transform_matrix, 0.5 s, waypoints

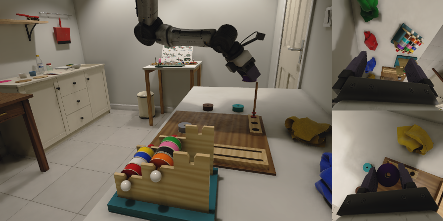R -171 56 199, -32 56 -77, 87 50 0, 51. L 607 135 402, 0 0 -100, 0 -100 0, 94. Base. Camera 654 6 356, -88 -31 -35, -32 95 -6
right matrix: -0.379 0.868 -0.321 -0.171 0.666 0.497 0.556 0.056 0.642 -0.003 -0.766 0.199; gripper: 0.051
left matrix: 1.000 0.000 0.000 0.607 0.000 -1.000 0.000 0.135 0.000 0.000 -1.000 0.402; gripper: 0.094
base: 0.000 0.000 0.000

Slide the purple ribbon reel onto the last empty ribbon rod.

right matrix: -0.379 0.868 -0.322 -0.187 0.665 0.497 0.557 0.086 0.643 -0.003 -0.766 0.185; gripper: 0.048
left matrix: 1.000 0.000 0.000 0.606 0.000 -1.000 0.000 0.135 0.000 0.000 -1.000 0.402
